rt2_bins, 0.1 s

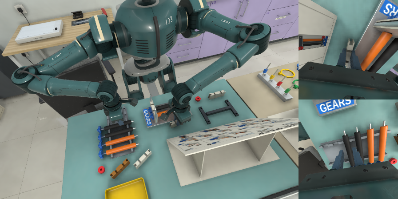R 312 -252 65, -1 0 -100, 100 -7 -1, 27. L 397 0 31, 0 0 -100, -100 -10 0, 14. Base. Camera 690 -193 661, -59 14 -80, 32 95 -7

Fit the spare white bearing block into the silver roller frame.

0 128 128 128 128 128 128 191 128 128 141 128 128 128 238 128 128 128
